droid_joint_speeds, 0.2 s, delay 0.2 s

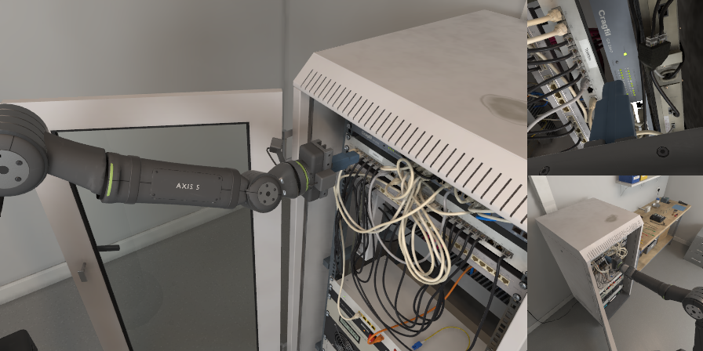R joints -79 38 74 -28 -23 116, 130 807 1184, 0 100 -3, 1 3 100, 0. Camera 669 278 1685, -69 41 -59, 52 85 -2

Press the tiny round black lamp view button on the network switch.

[0.00, 0.03, -0.04, -0.02, 0.02, 0.02, 1.00]
